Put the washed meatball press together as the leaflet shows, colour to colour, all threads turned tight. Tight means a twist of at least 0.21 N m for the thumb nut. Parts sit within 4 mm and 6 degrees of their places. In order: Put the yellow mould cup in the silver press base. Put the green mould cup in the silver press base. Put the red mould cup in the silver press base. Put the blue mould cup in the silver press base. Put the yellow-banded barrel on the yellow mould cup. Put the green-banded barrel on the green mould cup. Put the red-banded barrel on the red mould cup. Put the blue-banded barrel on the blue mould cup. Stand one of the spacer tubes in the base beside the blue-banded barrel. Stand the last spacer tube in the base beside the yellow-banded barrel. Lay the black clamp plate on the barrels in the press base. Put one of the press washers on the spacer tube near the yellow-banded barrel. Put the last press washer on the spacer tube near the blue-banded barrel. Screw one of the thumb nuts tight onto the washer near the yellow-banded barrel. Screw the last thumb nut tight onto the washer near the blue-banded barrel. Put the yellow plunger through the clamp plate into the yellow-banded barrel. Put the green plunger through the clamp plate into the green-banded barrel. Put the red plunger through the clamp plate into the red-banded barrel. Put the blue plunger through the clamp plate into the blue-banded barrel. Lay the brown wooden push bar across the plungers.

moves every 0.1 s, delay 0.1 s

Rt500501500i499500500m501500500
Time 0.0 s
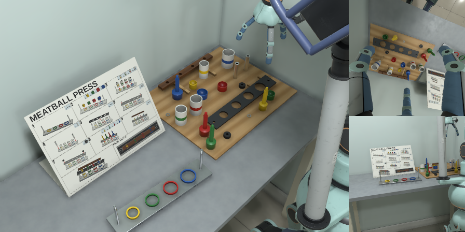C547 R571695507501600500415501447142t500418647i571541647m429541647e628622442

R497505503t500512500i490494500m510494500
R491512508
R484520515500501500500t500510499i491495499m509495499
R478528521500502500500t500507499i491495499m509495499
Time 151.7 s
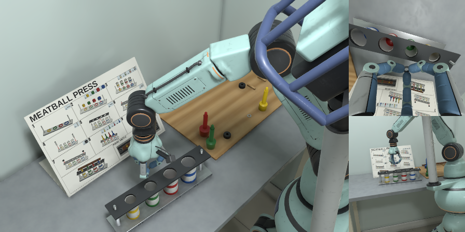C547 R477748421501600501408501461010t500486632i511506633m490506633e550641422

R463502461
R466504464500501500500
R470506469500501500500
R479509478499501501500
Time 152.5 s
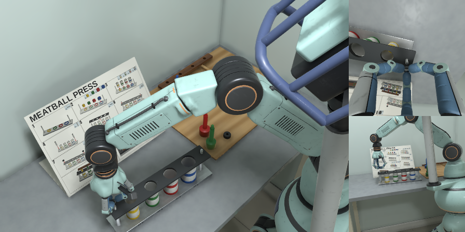C547 R457754400500600500407500464010t500486633i511506633m489506632e535654413

R501500500
hold
hold
R500504499
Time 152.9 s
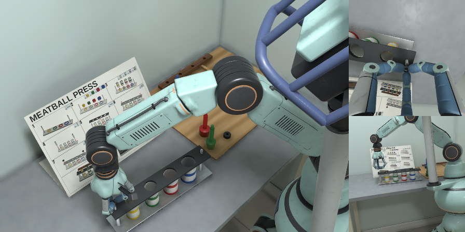C547 R457754400500600500407500464010t500486633i511506633m489506632e535654413

R501508499
R501509499
R500507499
R500505499
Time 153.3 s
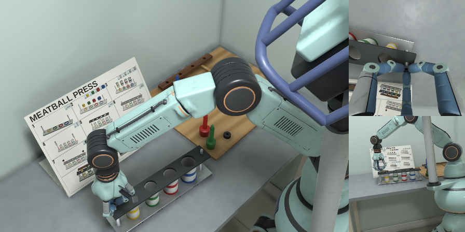C547 R458757400500600500407500464010t500486633i511506633m489506632e534655413

R500503500
R500502500
R501502499
R501502500
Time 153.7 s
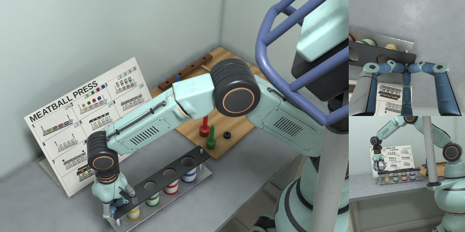C547 R458758399500600500407500464010t500486633i511506633m489506632e534655413

R500501501
hold
R499501499
hold
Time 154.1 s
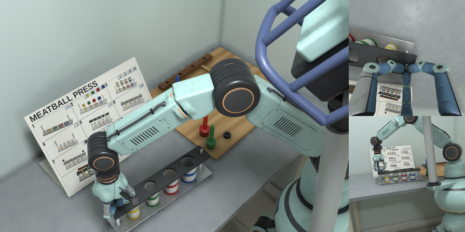C547 R458759399500600500407500464010t500486633i511506633m489506632e534656413

R500501500
hold
hold
Rt500507495i491496493m509496494
hold
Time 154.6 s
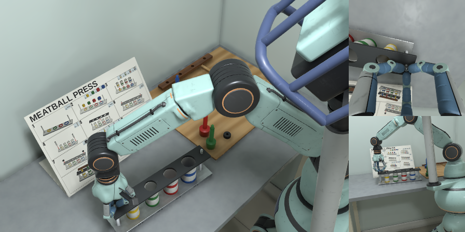C547 R458759399500600500407500464010t500486633i511506633m489506632e534656413

hold
R500505500
R500508500
R500508500
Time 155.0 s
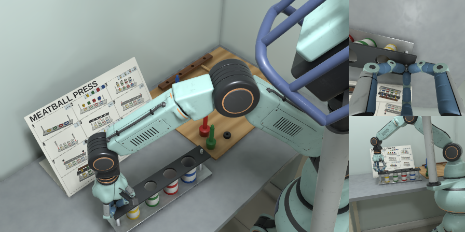C547 R458760399500600500407500464010t500486633i511506633m489506633e533656413

R500506500
hold
hold
Rt500503498i495497497m505498497
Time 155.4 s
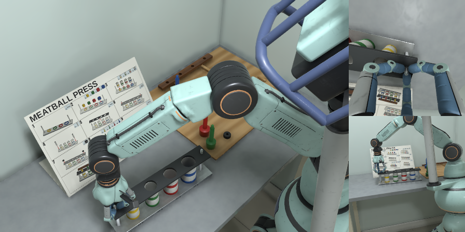C547 R458762399500600500407500464010t500486632i511506633m489506633e533657413

Rt500499500i499500500m500499500
Rt500498500i502501500m498501500
Rt500495500i504502500m496502500
Rt500491500i509505500m491505500
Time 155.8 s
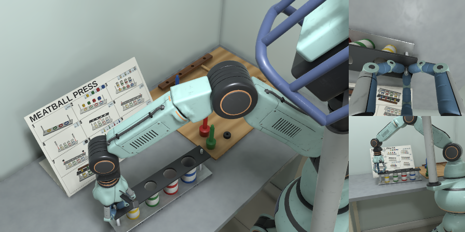C547 R458762399500600500407500464012t500484632i511507632m488506632e532657413

Rt500490501i510506501m490506501
Rt500492502i509505501m491506501
Rt500495501i506504501m494504501
Rm496503501
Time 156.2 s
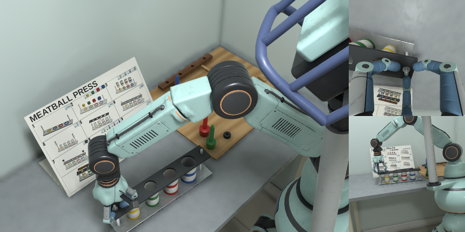C547 R458762399500600500407500464031t500476632i520512632m480512632e532657413

Rt500500501
R500496500t500505499i497498499m503498499
R500487500t500509497i492495496m508495496
R505479504500501500500t500512495i487492493m513492493
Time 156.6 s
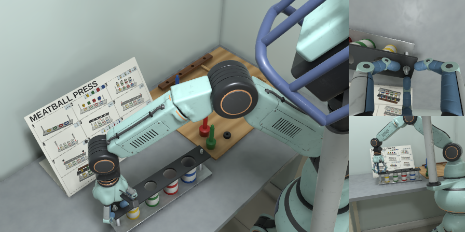C547 R458761399500600500407500464031t500478632i521512632m479512632e533657413

R515475511t500509496i488493493m512493493
R526480520500501500500t500495503i504502504m496502504
R535490528500502500500i508505506m492505506
R541497532500503499500
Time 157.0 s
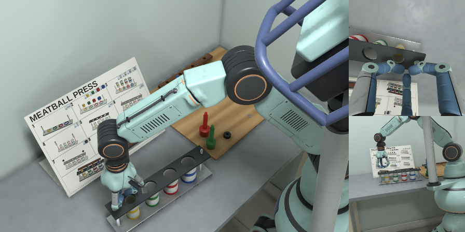C547 R466752406499600500406499465015t500483630i513507629m487507629e540649416

R542498532500503499500
R541498532501503500500
R542499532501503499500
R543499533500503499500
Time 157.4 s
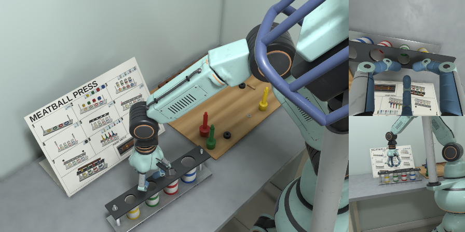C547 R486751422499600500405499470028t500478633i519511633m481511632e556636424

R541499532500504499500
R542499533501504499500
R542499532501504499500
R541499532500504499500
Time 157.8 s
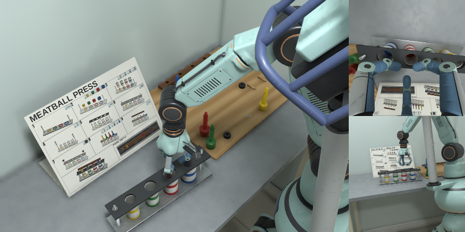C547 R502751434500600500403499475028t500478633i519511633m481511632e566631427

R541500534500504499500
R540501534501504500500
R540502535501504500500
R540503535501504499500
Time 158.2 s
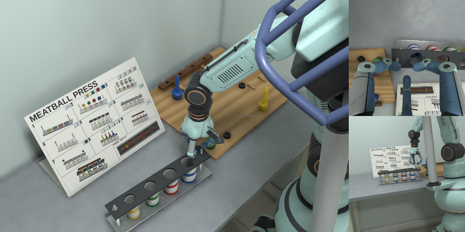C547 R520751449499600500402499481028t500478633i519511633m481511632e578627428

R538504535501504499500
R537506537500504499500
R537507538500504499500
R536509540501504499500
